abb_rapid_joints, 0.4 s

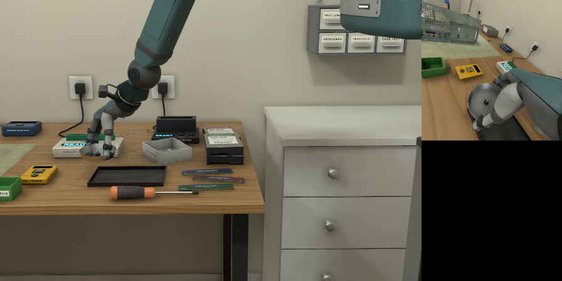R joints 33 85 66 -10 30, 647 -348 88, 25 19 -95, 55 -83 -2, 82, tips 16 -5 125, 21 94 125, 4 91 125. Torso joints 835. Camera 378 842 444, -1 -96 -27, -100 1 0
MoveAbsJ [33.2,84.6,65.7,-9.9,29.5], vmax, fine, tool0;
g_MoveTo 82.4;
Set_thumb [15.6,-5.0,124.5];
Set_index [20.8,94.2,125.3];
Set_middle [4.3,90.6,125.4];
Set_torso [834.6];

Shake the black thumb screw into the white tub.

MoveAbsJ [41.8,83.9,65.5,-6.3,27.3], vmax, fine, tool0;
g_MoveTo 67.4;
Set_thumb [15.7,11.0,126.5];
Set_index [21.1,84.6,126.2];
Set_middle [4.4,86.5,125.2];
